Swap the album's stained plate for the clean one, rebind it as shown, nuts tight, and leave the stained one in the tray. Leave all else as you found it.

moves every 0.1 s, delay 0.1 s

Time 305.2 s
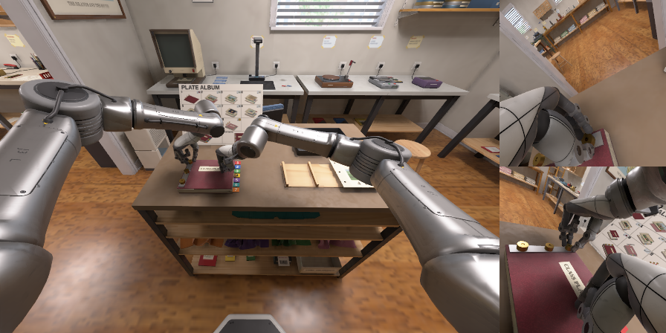C542 R472619378482598500436488576000t522548587i518553635m507547580r489544572e581569335 L434616393500600500598500519014t516466634i527436636m507436637r489454561e409536331 E500542

L500498499500559500500t500502500i499500500m500500499
L501499500500562500500t499503500i499498500m500498500e458488476
L501500500500561499500t499507500i499493499m500492499r500501503
Ri498513502 L501500500500561499500t498509500i499489499m500486498r500501506
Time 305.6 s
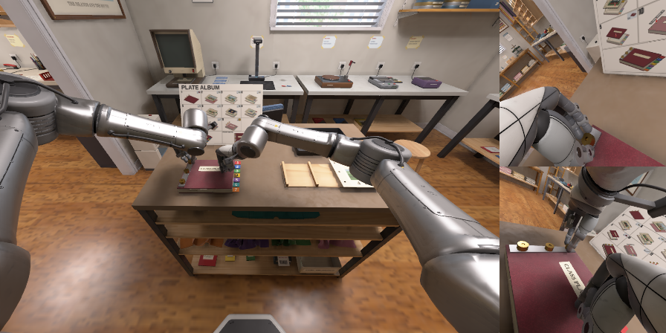C542 R472619379482598500436488576000t522548587i518553635m507547580r489544572e581569335 L434616393499600499580500440019t516468634i526433636m507433637r489454561e395531324 E500542

L500501500500561498500t499507500m500487497r500501506e456500467
L499500500501561498500t499503500i500496500m500495499r500501506
L499499499501559498500t500500501m500501500r500501505e472494473
L498499499500556498500m500504501r500501504
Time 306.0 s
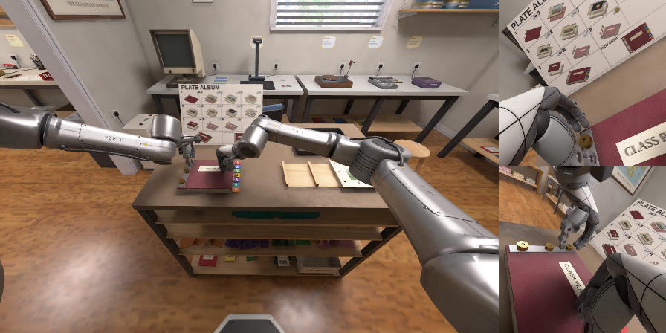C542 R472619379482598500436488576000t522548587i518553635m507547580r489544572e581569335 L435616393498600499506499400037t514476634i525423635m507421635r489456568e379530312 E500542

L499497501500545498500t500499500
L500497502500531498500
L500498501500523498500
L499499501500521499500
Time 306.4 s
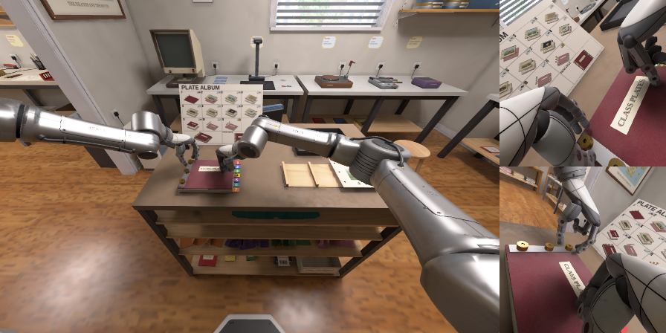C542 R472619379482598500436488576000t522548587i518553635m507547580r489544572e581569335 L435616392499600499449499414034t514475634i525424635m507424635r489456571e377524307 E500542

L499499502501521500500e508498507
L501499501500524501500
L500500499499528501500e486544503
L500499499499534500500
